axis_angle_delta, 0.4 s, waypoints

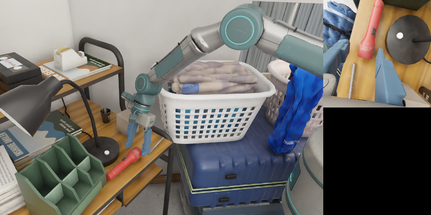R 709 207 51, 4 38 -93, 100 1 5, 66. Camera 207 742 685, 48 -70 -53, -80 -59 6

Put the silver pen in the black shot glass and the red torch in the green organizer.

position: -0.6 -0.1 -3.0; rotation: 0.25 -0.87 -0.43 0.2
